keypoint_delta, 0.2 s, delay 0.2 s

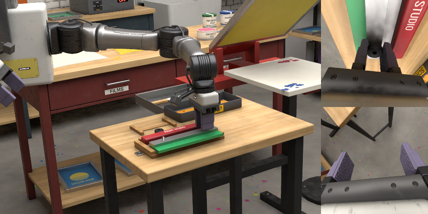R -435 410 1431, 63 77 5, -2 9 -100, 94. L 100 554 1491, 0 100 0, -37 0 93, 27. Camera 608, -2 32 95, 100 6 0

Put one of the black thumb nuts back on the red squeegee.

R500500500 L498500499536500486466500512
